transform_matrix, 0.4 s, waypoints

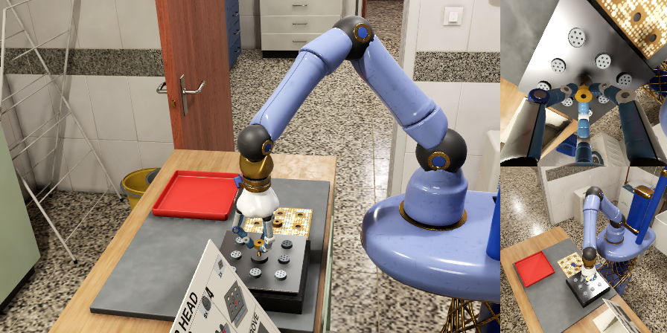R 462 199 120, 0 0 -100, -99 -13 0, 21, tips 0 -19 146, 16 9 146, -15 9 146. Base. Camera 287 1148 841, 17 -86 -48, -98 -17 -5
matrix: 0.133 -0.991 0.004 0.462 -0.991 -0.133 0.000 0.199 0.001 -0.004 -1.000 0.120; gripper: 0.021; thumb: 0.000 -0.019 0.146; index: 0.016 0.009 0.146; middle: -0.015 0.009 0.146
base: 0.000 0.000 0.000

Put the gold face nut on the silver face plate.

matrix: 0.130 -0.992 0.002 0.463 -0.992 -0.130 0.002 0.199 -0.002 -0.003 -1.000 0.114; gripper: 0.006; thumb: 0.000 -0.008 0.142; index: 0.004 0.002 0.139; middle: -0.001 0.001 0.139
